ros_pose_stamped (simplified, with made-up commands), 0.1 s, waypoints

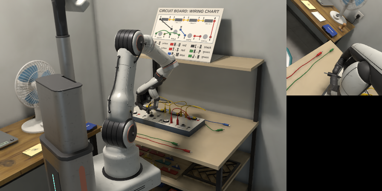R 430 284 860, 2 -8 -100, -52 85 -7, 0, tips 25 52 154, 26 79 156, 9 64 90, -14 61 80, -31 59 73. Camera -537 -967 1519, 56 75 -34, 79 -61 -5
pose: {position: {x: 0.4298, y: 0.2837, z: 0.8602}, orientation: {x: 0.269, y: -0.962, z: 0.039, w: 0.002}}
gripper: {position: 0.0000}
thumb: {thumb_x: 0.0247, thumb_y: 0.0519, thumb_z: 0.1537}
index: {index_x: 0.0262, index_y: 0.0791, index_z: 0.1563}
middle: {middle_x: 0.0092, middle_y: 0.0639, middle_z: 0.0896}
ring: {ring_x: -0.0140, ring_y: 0.0606, ring_z: 0.0798}
little: {little_x: -0.0313, little_y: 0.0593, little_z: 0.0725}

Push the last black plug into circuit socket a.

pose: {position: {x: 0.4445, y: 0.3590, z: 0.8625}, orientation: {x: 0.158, y: -0.982, z: -0.003, w: -0.103}}
thumb: {thumb_x: 0.0257, thumb_y: 0.0600, thumb_z: 0.1506}
index: {index_x: 0.0272, index_y: 0.0711, index_z: 0.1523}
middle: {middle_x: 0.0091, middle_y: 0.0639, middle_z: 0.0901}
ring: {ring_x: -0.0141, ring_y: 0.0609, ring_z: 0.0794}
little: {little_x: -0.0300, little_y: 0.0593, little_z: 0.0734}
